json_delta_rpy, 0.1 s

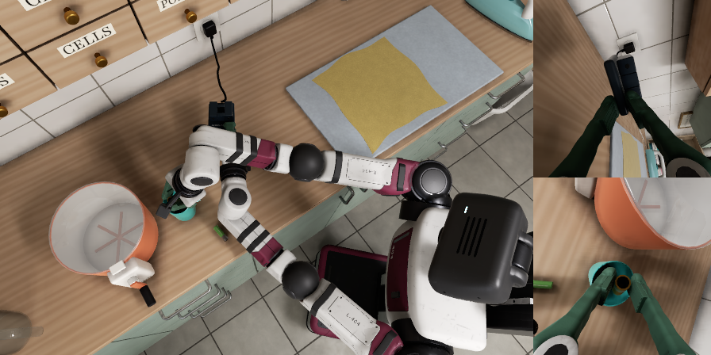R 673 -58 134, 48 14 -87, 73 -61 31, 18. L 581 -272 133, 30 -95 -13, -2 -14 99, 11. Camera 391 148 960, 8 -35 -93, -98 -20 -1

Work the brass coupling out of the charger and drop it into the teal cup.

{"right": {"position": {"x": -0.3, "y": 0.1, "z": -2.1}, "rotation": {"roll": -0.6, "pitch": 0.4, "yaw": -0.3}, "grip": 0.00}, "left": {"grip": 0.00}}
